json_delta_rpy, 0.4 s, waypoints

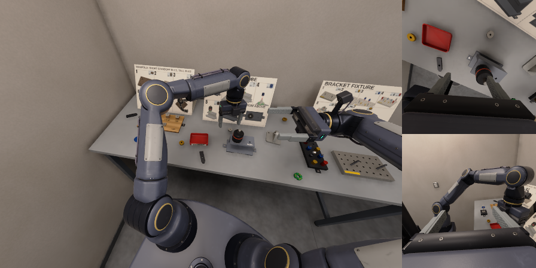R 412 -86 360, -28 96 -7, 96 28 -5, 110. L 527 66 186, -11 -5 -99, 55 -83 -2, 85. Base. Camera 45 27 666, 59 23 -77, 37 -93 0

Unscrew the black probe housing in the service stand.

{"right": {"rotation": {"roll": 0.0, "pitch": -0.1, "yaw": 0.0}}, "left": {"position": {"x": 12.4, "y": -53.2, "z": 8.0}, "rotation": {"roll": 3.0, "pitch": -6.6, "yaw": -15.9}}, "base": {"forward": 0.0, "left": 0.3, "turn_left": 0.0}}
